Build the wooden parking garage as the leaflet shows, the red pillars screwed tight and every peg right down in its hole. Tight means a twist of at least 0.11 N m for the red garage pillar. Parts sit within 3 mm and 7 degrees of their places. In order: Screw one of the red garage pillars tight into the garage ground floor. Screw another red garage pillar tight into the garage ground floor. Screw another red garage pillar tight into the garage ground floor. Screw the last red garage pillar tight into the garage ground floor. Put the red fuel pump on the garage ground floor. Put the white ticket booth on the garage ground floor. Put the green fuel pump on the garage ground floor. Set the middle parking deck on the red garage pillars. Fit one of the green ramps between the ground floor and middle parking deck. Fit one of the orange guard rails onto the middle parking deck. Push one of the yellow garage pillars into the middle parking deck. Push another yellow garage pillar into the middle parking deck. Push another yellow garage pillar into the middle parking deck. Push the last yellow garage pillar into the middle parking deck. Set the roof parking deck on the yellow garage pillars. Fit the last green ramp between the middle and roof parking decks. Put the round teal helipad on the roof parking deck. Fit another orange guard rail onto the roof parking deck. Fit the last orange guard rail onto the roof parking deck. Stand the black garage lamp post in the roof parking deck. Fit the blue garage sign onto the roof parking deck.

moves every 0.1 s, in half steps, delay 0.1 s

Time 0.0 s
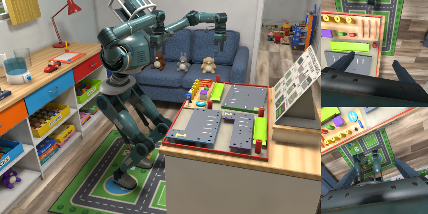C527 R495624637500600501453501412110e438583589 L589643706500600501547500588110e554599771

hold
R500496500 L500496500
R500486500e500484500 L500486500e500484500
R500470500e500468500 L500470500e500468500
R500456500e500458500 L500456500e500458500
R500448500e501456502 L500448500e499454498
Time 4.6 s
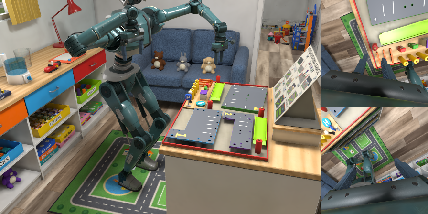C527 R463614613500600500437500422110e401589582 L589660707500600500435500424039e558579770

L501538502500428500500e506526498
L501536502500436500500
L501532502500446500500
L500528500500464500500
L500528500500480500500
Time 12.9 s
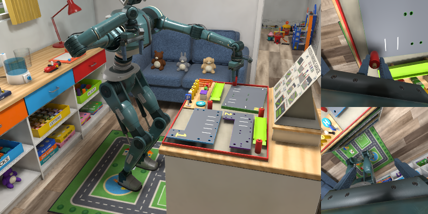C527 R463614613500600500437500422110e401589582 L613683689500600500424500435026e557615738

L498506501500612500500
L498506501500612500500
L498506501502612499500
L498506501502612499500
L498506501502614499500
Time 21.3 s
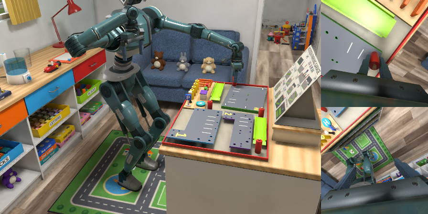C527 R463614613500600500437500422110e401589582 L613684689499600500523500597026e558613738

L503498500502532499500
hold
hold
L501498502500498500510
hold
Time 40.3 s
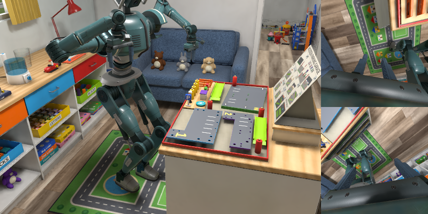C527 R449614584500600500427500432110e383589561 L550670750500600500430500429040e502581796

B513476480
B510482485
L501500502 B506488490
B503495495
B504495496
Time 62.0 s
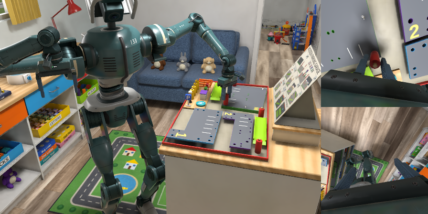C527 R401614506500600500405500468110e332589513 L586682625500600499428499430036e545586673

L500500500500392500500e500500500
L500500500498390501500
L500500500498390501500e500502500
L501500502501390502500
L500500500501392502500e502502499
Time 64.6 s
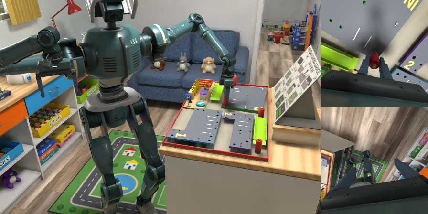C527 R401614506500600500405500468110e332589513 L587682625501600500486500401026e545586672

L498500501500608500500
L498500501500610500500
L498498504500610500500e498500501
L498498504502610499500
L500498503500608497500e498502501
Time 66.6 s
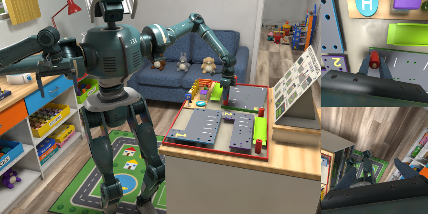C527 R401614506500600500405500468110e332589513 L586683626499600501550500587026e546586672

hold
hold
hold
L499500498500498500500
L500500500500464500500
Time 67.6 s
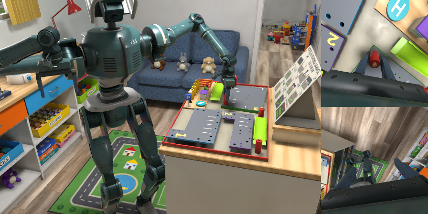C527 R401614506500600500405500468110e332589513 L586682625499600500485499599036e545586672

L500500500500392500500e500502500
L500500500500392500500
L500500500498390501500e498502501
L500500500498390501500
L500500500500390503500e500502500
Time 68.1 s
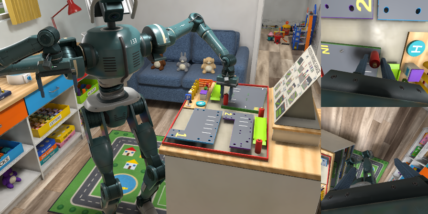C527 R401614506500600500405500468110e332589513 L586682625499600499409500541036e545586672

L500500500501392502500
L500500500500392500500e498504501
L500500500500392500500
L500500500498390501500
L500500500498390501500e500502500
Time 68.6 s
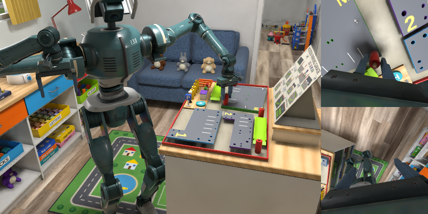C527 R401614506500600500405500468110e332589513 L586682625500600499416500446036e545586673

L500500500500390500500
L500500500501390502500
L500500500500392503500e502502499
L500500500500392500500
L500500500500390500500
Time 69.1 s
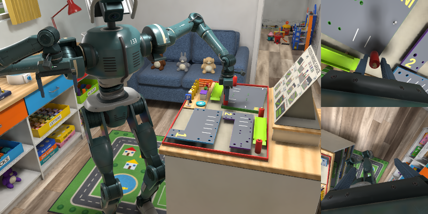C527 R401614506500600500405500468110e332589513 L586682625500600499500499400036e545586673

L500500500500390500500e502502499
L503500500498390501500
L500500500498392501500e500504500
L500500500501392502500
L500500500501394502492e502502499
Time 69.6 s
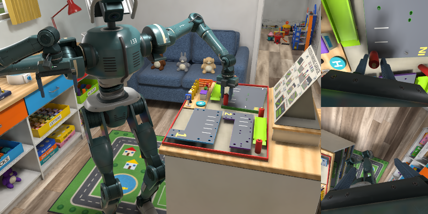C527 R401614506500600500405500468110e332589513 L586682625501600500584499446036e545586673

L500500500500426500500
L500500500500468500500
L500500500500494500492
L500500500
hold
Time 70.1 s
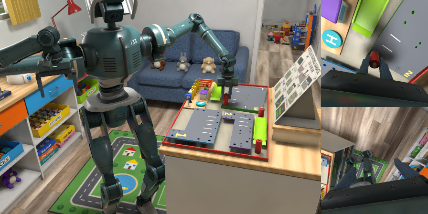C527 R401614506500600500405500468110e332589513 L586682625500600501600500496026e545586672

L500500500500504500500
L502500499499536498492
L502500499499578498500e498500501
L502500499500602500500
L502500499499608498500e498502501
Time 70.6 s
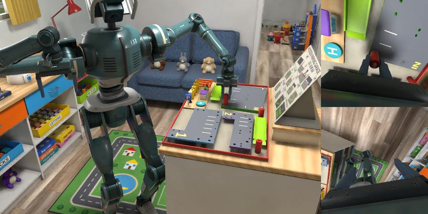C527 R401614506500600500405500468110e332589513 L586682625500600501592500460025e545586672

L502500499499608498500
L502500499499608498500
L502500499499608498500e497502505
L502500499499610498500
L502500499499610498500
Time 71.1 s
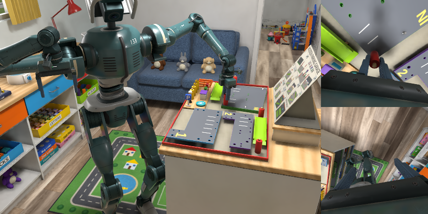C527 R401613506500600500405500468110e332589513 L586682625500600500518500402025e545586672

L502500499497610497500
L502500499497608497500e494502505
L500500500499608498500
L500500500499608498500
L500500500499610498500e498500501
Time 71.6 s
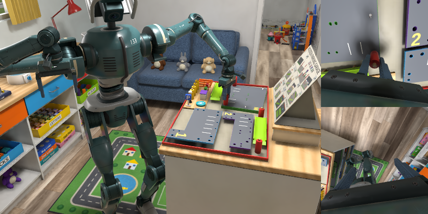C527 R401614506500600500405500468110e332589513 L586682625500600499427499431025e545586673

L500500500499610498500
L500498500500610500500
L500498500502608499500e502502499
L500498500500608497500
L501498502499608498500
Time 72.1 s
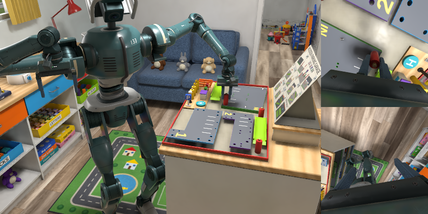C527 R401614506500600500405500468110e332589513 L586682625499600500403499524025e545586672

L500498500500610500500e502500499
L500498500502610499500
L501498502500608497500e500502500
L501498502500610497500
L501498502499608498500e498502501
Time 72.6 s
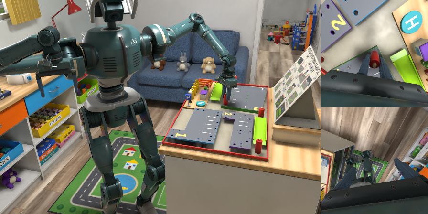C527 R401614506500600500405500468110e332589513 L586682625499600500466499594026e545586672

L500500500500576500500
hold
L497500500500508500500
hold
L498500501500502500514
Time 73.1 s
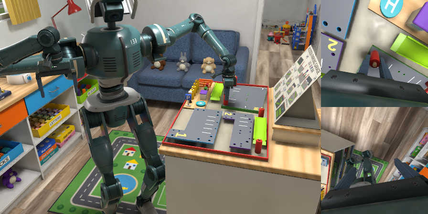C527 R401614506500600500405500468110e332589513 L586682625499600501509499600025e546586672

hold
hold
hold
hold
L500486500
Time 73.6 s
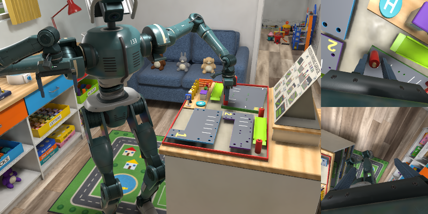C527 R401614506500600500405500468110e332589513 L586682626499600501509499600039e545586672

L500470500
L501450494500496500500
L502434483500492500500
L505440456500480500500e504508499
L510456424500468500500
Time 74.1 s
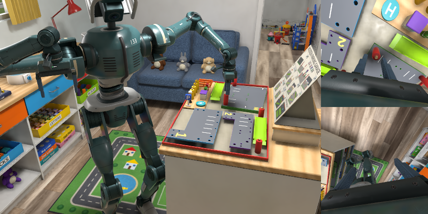C527 R401614506500600500405500468110e332589513 L587671623500600501505499600039e543584674

L515478399500458500500
L514496389498450501500
L513502385498448501500
L513502385500448500500
L515502383500448500500
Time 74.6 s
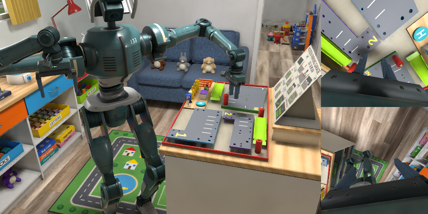C527 R401614506500600500405500468110e332589513 L590667596499600500464500593039e556591662

L515502383500448500500
L516502385500448500500
L515502383499448498500
L515502383499448498500
L514504386500448500500
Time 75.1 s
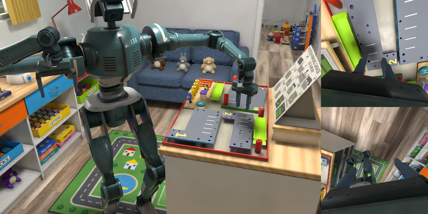C527 R401614506500600500405500468110e332589513 L594668565499600500425499566039e569601638

L514502386500448500500e514520386
L513502385499448498500
L513502385499448498500
L514502386499450498500
L515502396499454498500
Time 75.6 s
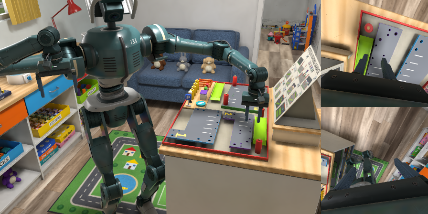C527 R401614506500600500405500468110e332589513 L598669534499600500403499524039e571607607

L512502412499460498500
L510510440499472498500
L506516466499486498500
L504516489500494500500
hold
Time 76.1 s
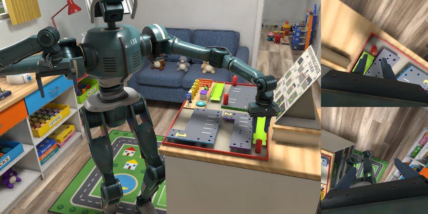C527 R401614506500600500405500468110e332589513 L600671517500600500400500498039e565609584

hold
hold
L502512499
L502526499500500497500
L502540499
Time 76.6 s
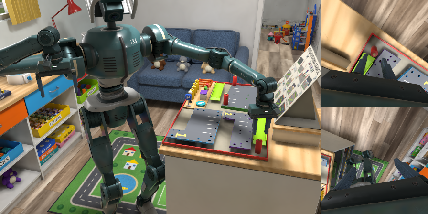C527 R401614506500600500405500468110e332589513 L600673517500600500400500498039e564609583

L502546499
L500548500
L500546500
L500538500
L500528500
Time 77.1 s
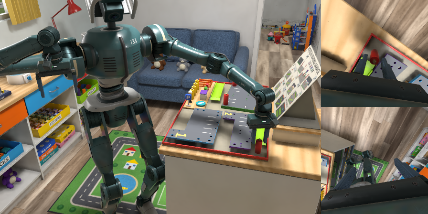C527 R401614506500600500405500468110e332589513 L600686517501600500400501498039e562615580

L500514500
hold
hold
L500500500500498500492
hold
L500500500500500500492
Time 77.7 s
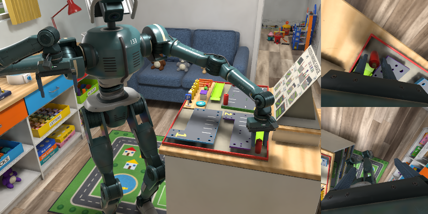C527 R401614506500600500405500468110e332589513 L600688517501600500400501497034e561616579

hold
L500500500500500500492
hold
L500500500500500500492
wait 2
L500482500
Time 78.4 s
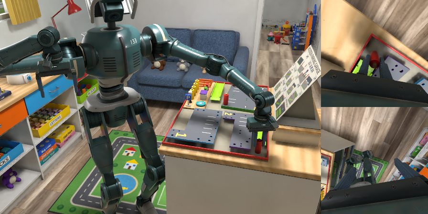C527 R401614506500600500405500468110e332589513 L600688517501600500400501497026e561616579

L500462500
L503436503
L501424510500494500500
L504426536500478500500
L507442565500460503500
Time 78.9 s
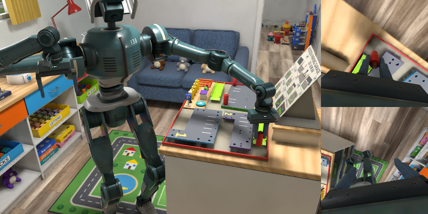C527 R401614506500600500405500468110e332589513 L601676518501600500400501496026e564611583

L511468595500442503500
L514490613500430503500
L516506622501426502500
L516510622501424502500
L513512622501424502500
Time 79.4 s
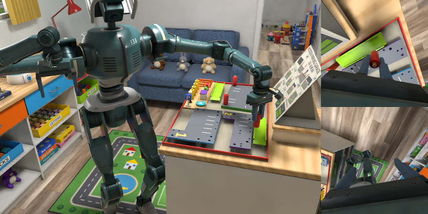C527 R401614506500600500405500468110e332589513 L604668543501600500416501446026e571607610

L513510622498424501500
L515510621500424500500
L515510621501424502500
L515510621501424502500
L515510621498424501500
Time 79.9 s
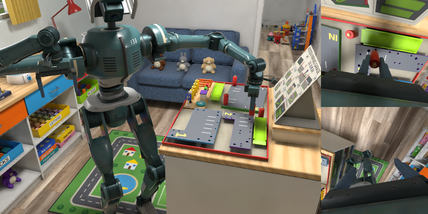C527 R401614506500600500405500468110e332589513 L607671575501600501470501404026e569603638

L515510621500426500500
L515512621501426502500
L513510609501432502500
L512512592500444500500
L508520556500464500500
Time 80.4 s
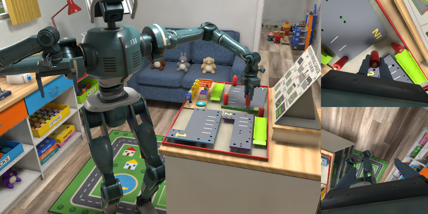C527 R401614506500600500405500468110e332589513 L611674606500600501537501407026e560594656

L505526527500484500500
L501518507500496500500
L500508503
hold
hold
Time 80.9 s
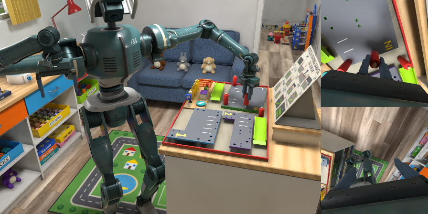C527 R401614506500600500405500468110e332589513 L612678615500600500552500415026e559592658

hold
hold
hold
L500498497
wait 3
L498502501
L495506504500498500500
L497510505
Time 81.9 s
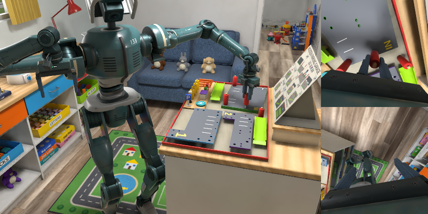C527 R401614506500600500405500468110e332589513 L612678614500600500552500414026e559592657

L500516503
L500518500
L500520500
L500516500
L500510500
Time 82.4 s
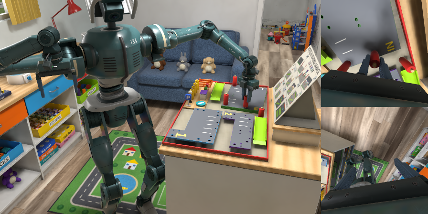C527 R401614506500600500405500468110e332589513 L611682615500600500553500415026e560593657

hold
L498508501
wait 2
L500502500502544499500
L500504500502590499500
L500504500502610499500
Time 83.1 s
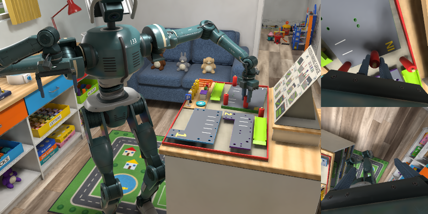C527 R401614506500600500405500468110e332589513 L611682615500600501543501410026e560593657

L500504500502612499500
L500504500502612499500
L500504500500612500500
L500504500499612498500
L499504498500612497500
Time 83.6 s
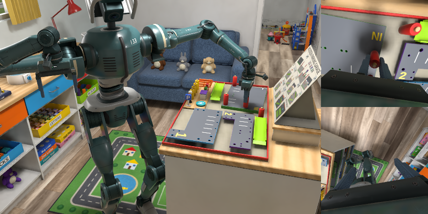C527 R401614506500600500405500468110e332589513 L611682615500600501447501415026e560592657

L499504498500612497500
L499504498502612499500
L499504498502612499500
L499504498502612499500e500506503
L499504498502612499500
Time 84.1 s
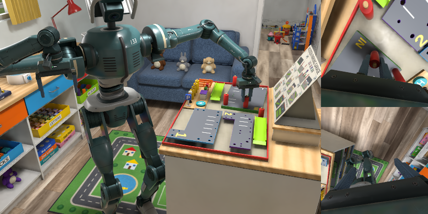C527 R401614506500600500405500468110e332589513 L612682615501600500400501500026e560592657

L499504498499610498500
L499504498499610498500
L497504497499612498500
L497504497499614498500
L496504498499612498500
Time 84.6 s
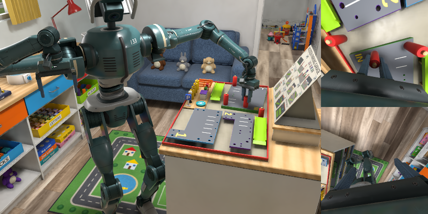C527 R401614506500600500405500468110e332589513 L612682615500600499455501589026e560593657

L497504500499612498500
L497504500499604498500
L497504500500568500500
hold
hold
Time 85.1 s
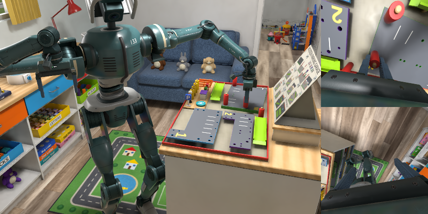C527 R401614506500600500405500468110e332589513 L612682615500600499531501595026e560592657

hold
L500500500500500500500
hold
hold
hold
L500500500500500500510
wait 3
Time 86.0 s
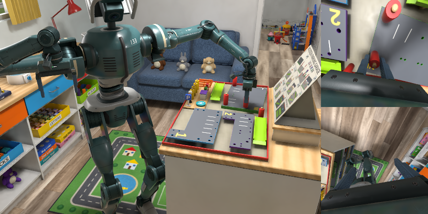C527 R401614506500600500405500468110e332589513 L612682615500600500533501594035e560592657

L500502500500484500500
L497502500498442501500
L497504500498406501500
L500502500500392500500
L500500500500390500500
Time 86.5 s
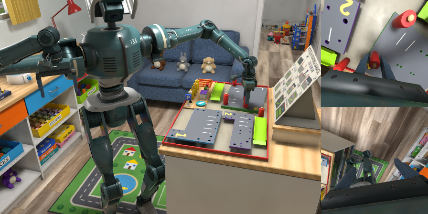C527 R401614506500600500405500468110e332589513 L611683615500600499497501600036e560592657

L500500500498390501500
L500500500498388501500
L500500500500390503500
L500500500500390503500
L500500500500388500500
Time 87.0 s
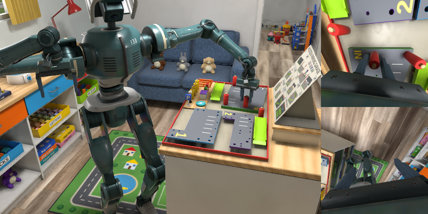C527 R401614506500600500405500468110e332589513 L611683615500600499414501550036e560591656

L500500500500388500500
L500500500500390500500
L500500500498390501500e500506503
L500500500498390501500
L500500500500390500500
